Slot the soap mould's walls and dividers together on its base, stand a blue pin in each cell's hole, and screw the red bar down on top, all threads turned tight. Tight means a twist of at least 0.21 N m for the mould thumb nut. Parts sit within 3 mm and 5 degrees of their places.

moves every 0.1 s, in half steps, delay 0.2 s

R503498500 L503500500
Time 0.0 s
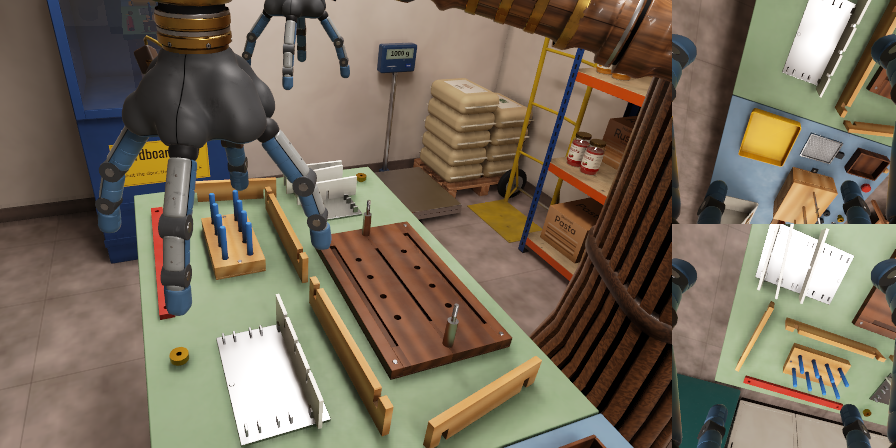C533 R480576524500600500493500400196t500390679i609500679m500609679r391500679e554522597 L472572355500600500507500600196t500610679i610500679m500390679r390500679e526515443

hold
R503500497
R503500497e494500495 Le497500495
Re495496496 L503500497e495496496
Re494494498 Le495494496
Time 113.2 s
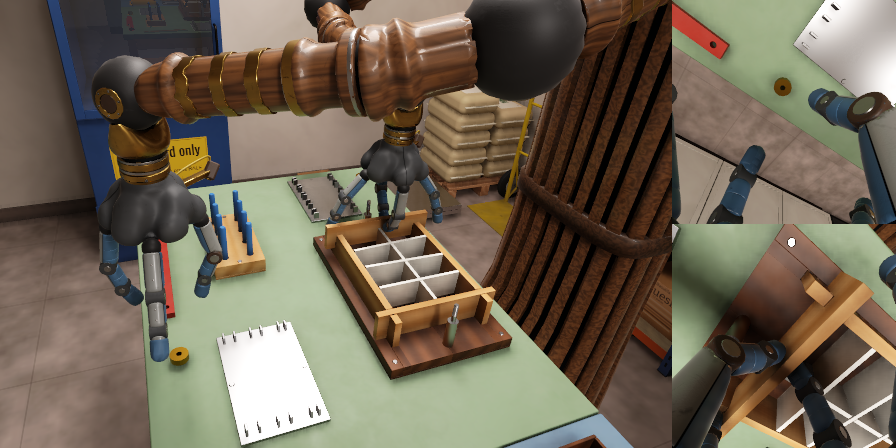C533 R532637466497600500524501403005t500489678i615500677m500513678r384499676e498550562 L444619386501600500598499522095t500559688i629500671m500444687r372500672e544524366

Lt500518494r505500501
hold
hold
Lt500499500
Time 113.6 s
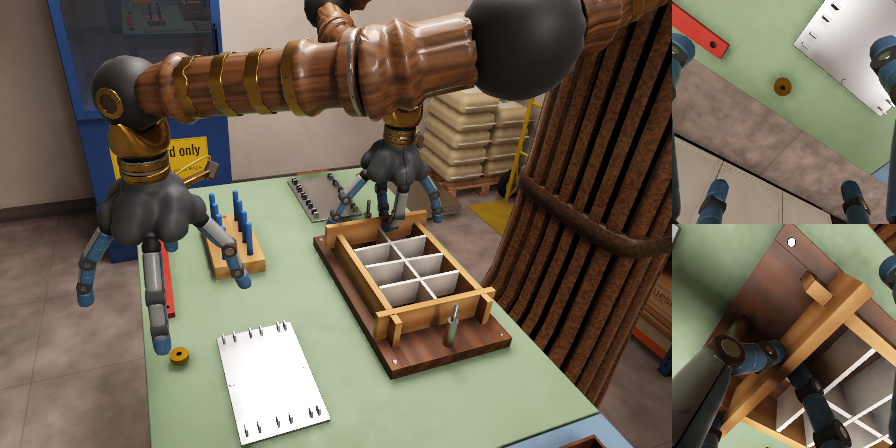C533 R532637466498600500524501403005t500489678i615500677m500513678r384499676e498550562 L444619386501600500598499522196t500610679i610500679m500391679r390500679e544524366

R502504501498500499500 Lt500487500i494500500m500505500r506500500
R502514501497498497500 L504496501t500486500i489500500m500511500r512500500
R503518503e500500503 Lt500489500i488500500m500512500
R503516503 L502496501t500493500i489500500m500511500r510500500
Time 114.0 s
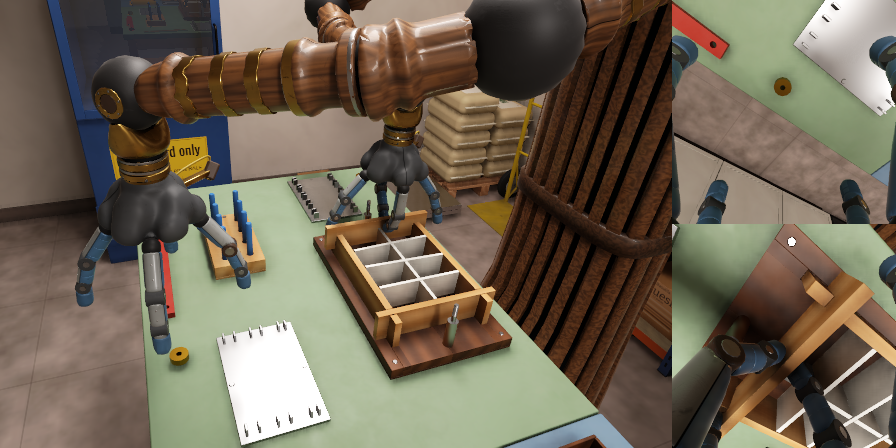C533 R532638466498600499524500403005t500489678i615500677m500513678r382499675e498550563 L444619386501600500598499522191t500604679i606500679m500393679r394500680e544524366

R502512501 Lt500495500i489500500m500511500r510500500
R502512501 Lt500495500i489500500m500511500r510500500
R500510500t500515491m499476484r503500502 Lt500495500i489500500m500511500r510500500
R500504500t500500501m500499500r501500501 Lt500493500i489500500m500511500r510500500
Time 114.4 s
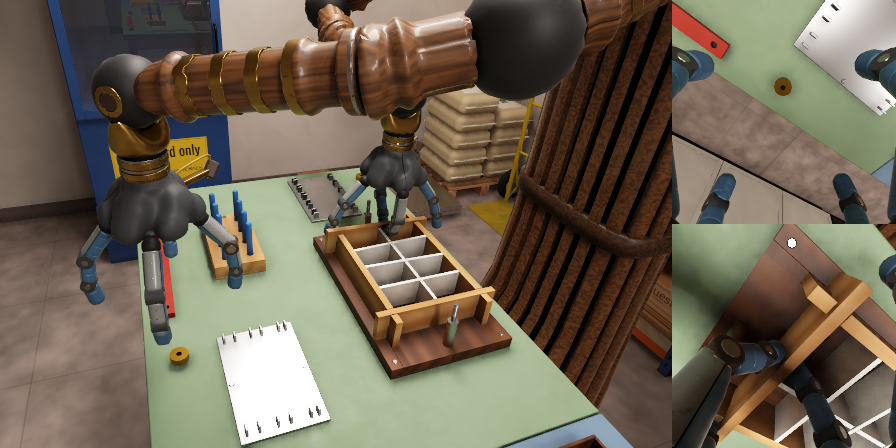C533 R532641466498600499525499403005t500489678i615500677m500513678r378499673e498550563 L444619386501600500598499522166t500594679i592500679m500408679r408500679e544524366

R502500501t500499500m500501500 Lt500492500i489500500m500511500r510500500
Rt500499499m500501499 Lt500492500i489500500m500511500r510500500
R502498501t500499499m500501499r502500501 Lt500492500i488500500m500511500r511500500
R503492500t500497499i502500499m500502499r501500500 Lt500492500i488500500m500512500r511500500
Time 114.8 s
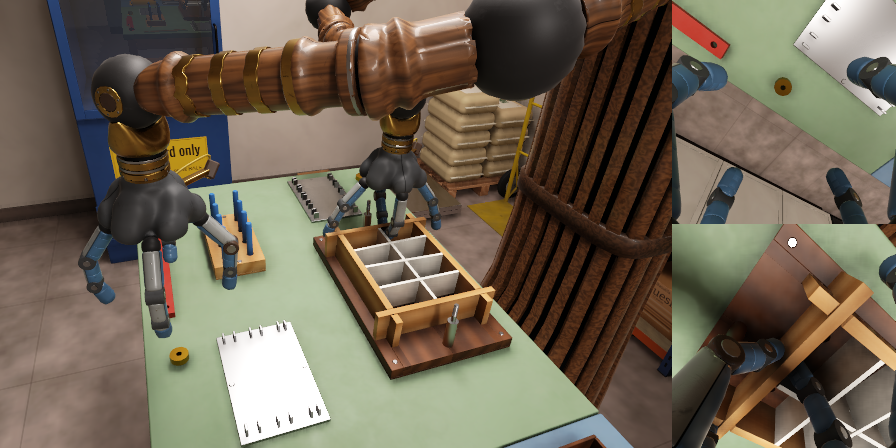C533 R532642466498600499525499403009t500487679i615500677m500516679r376499673e499551563 L444619386501600500598499522144t500585679i578500679m500422679r420500679e544524366

R503484500t500494500i514500493m500504500r493500496 Lt500491500i488500500m500512500r511500500
R503474500i517500491m500504500r487500492 Lt500491500i488500500m500512500r512500500
R502466501t500496501i521500488m500503501r480501487 Lt500491500i488500500m500512500r512500500
R502456501i514500491r485501489 Lt500489500i488500500m500512500r512500500
